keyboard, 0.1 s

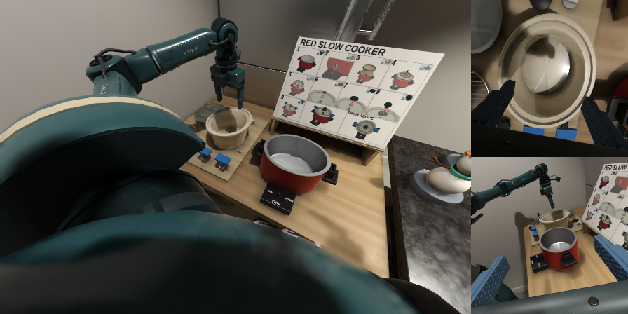R 485 162 108, -75 18 64, 65 0 76, 110. L -22 307 550, 4 100 6, 81 0 -59, 86. Base. Head 50 49. Camera 503, 0 75 66, 100 0 0

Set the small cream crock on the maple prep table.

L> a1 f13 w1 q1
